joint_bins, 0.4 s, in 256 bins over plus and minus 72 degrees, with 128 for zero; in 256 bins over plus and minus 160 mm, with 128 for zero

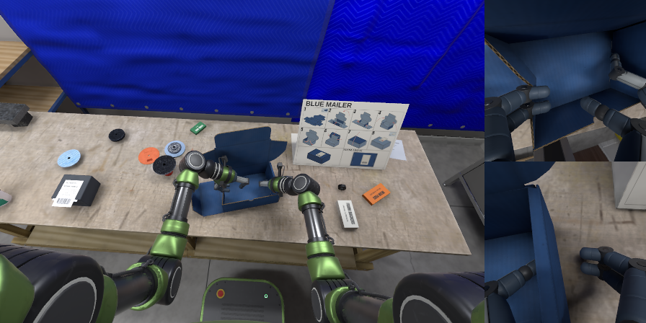R joints -4 -1 86 46 -64 60, 566 -118 917, 57 4 -82, 13 -99 3, 46, tips 0 -36 132, 12 27 130, -12 28 130. L joints -4 4 91 58 -87 94, 495 51 972, 6 -32 -95, -2 -95 31, 40, tips 0 29 129, 12 -28 131, -12 -27 131. Torso joints 800. Base. Head 3 57. Camera 95 2 1793, 54 3 -84, 5 -100 0

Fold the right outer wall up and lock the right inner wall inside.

127 127 128 126 131 129 92 128 129 128 128 128 128 128 128 128 128 128 128 128 128 128 87 128 128 128 128 128 128 128 127 128 128 128 128 128 128 128
